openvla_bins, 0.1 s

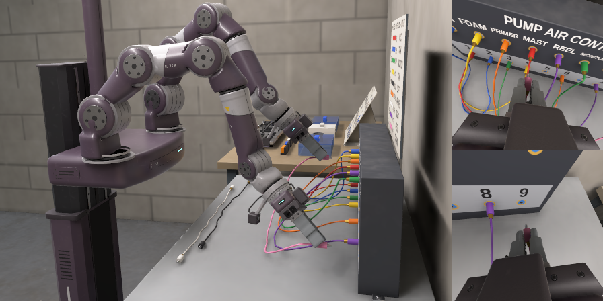R 202 198 1066, 60 74 -30, -32 -13 -94, 13. L 264 9 1341, 71 70 3, -17 22 -96, 12. Base. Camera 510, -3 -98 -21

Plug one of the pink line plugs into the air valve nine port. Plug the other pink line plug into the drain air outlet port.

130 131 126 127 125 126 0 131 129 125 128 131 129 0 128 128 128
